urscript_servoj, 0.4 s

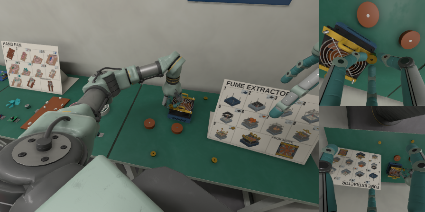R joints 117 20 -85 92 -109 128 121, 448 -56 433, 0 0 -100, 0 100 0, 142, tips 0 -82 147, 71 41 147, -71 41 147. L joints 63 46 -60 86 -150 120 167, 539 328 108, 0 0 -100, -99 12 0, 25, tips 0 21 146, 18 -9 147, -18 -11 147. Torso joints 390. Base. Head 38 46. Camera 90 51 646, 54 43 -72, 62 -79 0
servoj([2.0452, 0.3456, -1.4829, 1.6089, -1.9079, 2.2385, 2.1080]) # right
rq_move(0) # right
set_thumb([0.000, -0.082, 0.147]) # right
set_index([0.071, 0.041, 0.147]) # right
set_middle([-0.071, 0.041, 0.147]) # right
servoj([1.0929, 0.7986, -1.0556, 1.5062, -2.6243, 2.0937, 2.9117]) # left
rq_move(210) # left
set_thumb([0.000, 0.021, 0.146]) # left
set_index([0.018, -0.009, 0.147]) # left
set_middle([-0.018, -0.011, 0.147]) # left
set_torso([0.390])
set_base([0.000, 0.000, 0.0000])
set_head([0.6627, 0.8043])

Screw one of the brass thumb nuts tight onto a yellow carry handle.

servoj([1.1087, 0.8047, -1.0925, 1.5027, -2.5873, 2.0576, 2.7464]) # left
rq_move(227) # left
set_thumb([0.000, 0.016, 0.147]) # left
set_index([0.014, -0.007, 0.147]) # left
set_middle([-0.014, -0.008, 0.147]) # left
set_base([0.000, 0.000, -0.0001])
